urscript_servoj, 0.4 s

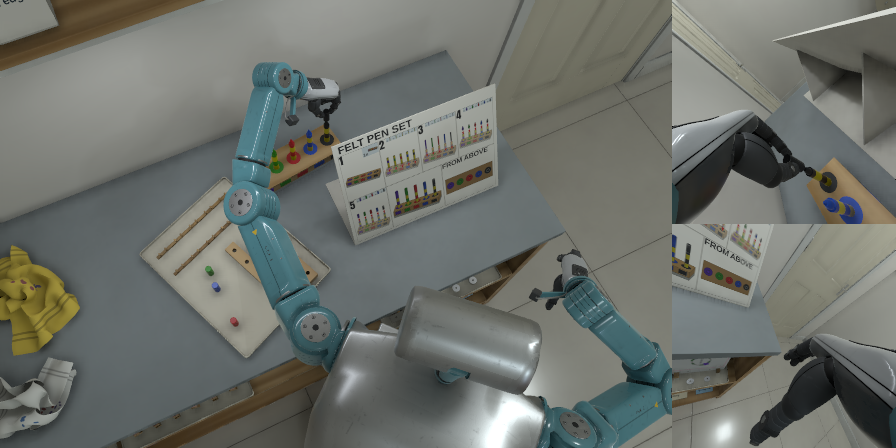R joints 68 43 -39 140 49 -114 64, 463 -193 137, 0 1 -100, 100 0 0, 96, tips 15 -12 123, 21 106 124, 4 106 125. L joints 98 54 -57 50 99 -80 -47, 645 454 178, 5 -4 -100, -76 64 -6, 2, tips 16 -34 124, 16 -59 125, 6 -45 63. Torso joints 178. Base. Camera -74 121 1384, 35 15 -93, 40 -92 0
servoj([1.1796, 0.7524, -0.6728, 2.4415, 0.8539, -1.9911, 1.1121]) # right
rq_move(0) # right
set_thumb([0.015, -0.012, 0.123]) # right
set_index([0.021, 0.106, 0.124]) # right
set_middle([0.004, 0.106, 0.125]) # right
servoj([1.7191, 0.9510, -1.0030, 0.8716, 1.7196, -1.4028, -0.8185]) # left
rq_move(249) # left
set_thumb([0.016, -0.034, 0.124]) # left
set_index([0.016, -0.059, 0.125]) # left
set_middle([0.006, -0.045, 0.063]) # left
set_torso([0.178])
set_base([0.000, 0.000, 0.0000])

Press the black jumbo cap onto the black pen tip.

servoj([1.1772, 0.7531, -0.6743, 2.4404, 0.8515, -1.9883, 1.1112]) # right
servoj([1.7076, 0.9788, -1.0390, 0.8954, 1.7713, -1.3620, -0.8292]) # left
rq_move(254) # left
set_thumb([0.018, -0.051, 0.118]) # left
set_index([0.019, -0.043, 0.119]) # left
set_middle([0.006, -0.044, 0.063]) # left
